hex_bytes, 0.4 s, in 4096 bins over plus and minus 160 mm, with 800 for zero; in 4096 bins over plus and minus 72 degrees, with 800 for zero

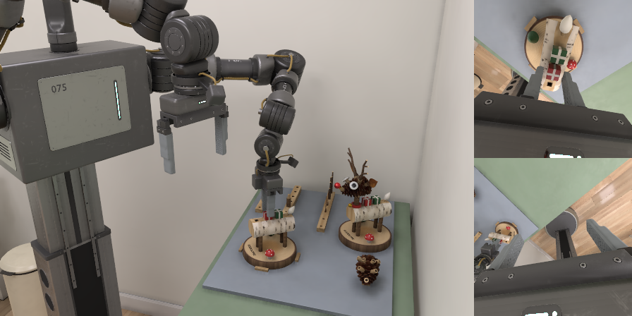R -79 309 756, 0 100 0, -71 0 -70, 110. L 79 646 1161, 0 100 0, 28 0 -96, 33. Base. Camera 1662, -1 38 92, 100 2 0

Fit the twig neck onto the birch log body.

8008008008008008000009B35916FA79F80BA24B2A800800800
